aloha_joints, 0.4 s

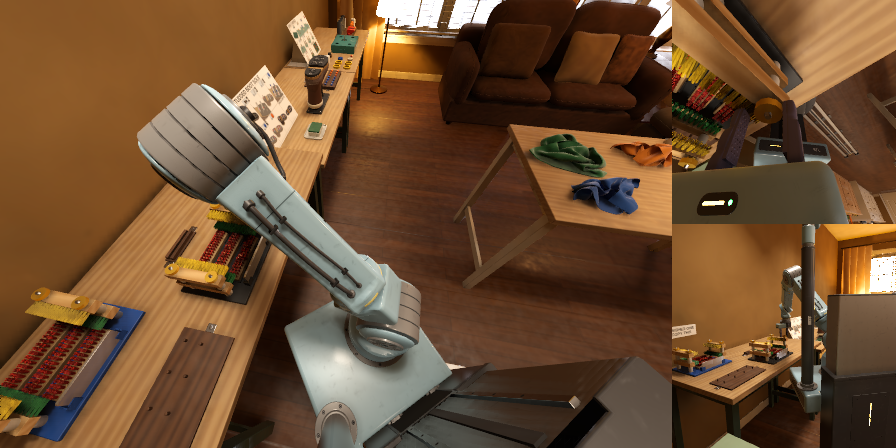R joints -46 35 -39 104 12 59 135, 528 164 940, 0 0 -100, 40 -92 0, 41. Torso joints 486. Camera 4 150 1463, 52 -28 -81, -47 -88 0
[-0.811, 0.614, -0.675, 1.817, 0.212, 1.028, 2.360, 0.57, 0.486]

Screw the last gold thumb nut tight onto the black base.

[-0.634, 0.588, -0.413, 1.752, 0.029, 1.017, 1.658, 0.57, 0.486]
